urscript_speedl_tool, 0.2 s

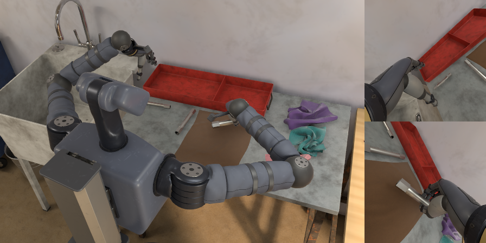R 150 1057 1121, 18 97 15, -17 -12 98, 20, tips 15 31 123, 21 66 125, 4 66 125, -12 66 122, -27 63 109. L -203 906 1292, 0 100 0, -48 0 -88, 96, tips 15 12 123, 21 -106 124, 4 -106 125, -13 -107 122, -28 -104 102. Base. Camera 1141, -4 68 73, 100 6 0

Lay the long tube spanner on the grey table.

speedl(in_tool([0.069, 0.006, 0.013, 0.09, -0.03, 0.52]), a=5) # right
rq_move(242) # right
set_thumb([0.000, 0.000, 0.000]) # right
set_index([0.000, 0.000, 0.000]) # right
set_middle([0.000, 0.000, 0.000]) # right
set_ring([0.000, 0.000, 0.000]) # right
set_little([0.000, 0.000, 0.000]) # right
speedl(in_tool([0.000, 0.000, 0.000, 0.00, 0.00, 0.00]), a=5) # left
rq_move(0) # left
set_thumb([0.000, 0.000, 0.000]) # left
set_index([0.000, 0.000, 0.000]) # left
set_middle([0.000, 0.000, 0.000]) # left
set_ring([0.000, 0.000, 0.000]) # left
set_little([0.000, 0.000, 0.000]) # left
set_base([0.000, 0.000, 0.00])
